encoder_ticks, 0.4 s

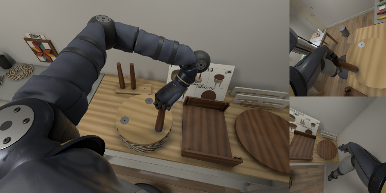R joints 107 72 -67 121 -93 97 -132, 442 -303 1450, 0 0 -100, 100 0 0, 96, tips 15 -12 123, 21 106 124, 4 106 125, -13 107 122, -28 104 102. L joints 91 33 -105 97 113 -104 -140, 418 182 1167, 0 -1 -100, 91 -40 0, 12, tips 15 -28 124, 15 -66 125, 7 -45 63, -10 -43 56, -22 -42 51. Torso joints 939. Base. Head 37 52. Camera 111 46 1644, 49 37 -78, 60 -80 0
3270,2865,1287,3425,992,3151,544,96,15,-12,123,21,106,124,4,106,125,-13,107,122,-28,104,102,3082,2424,857,3152,3331,862,455,12,15,-28,124,15,-66,125,7,-45,63,-10,-43,56,-22,-42,51,939,0,0,2048,2470,2636

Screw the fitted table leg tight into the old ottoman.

3280,2862,1281,3423,995,3154,546,96,15,-12,123,21,106,124,4,106,125,-13,107,122,-28,104,102,3080,2502,864,3136,3436,981,692,18,16,-25,124,15,-70,125,7,-44,63,-10,-42,56,-22,-41,51,937,0,0,2048,2470,2636
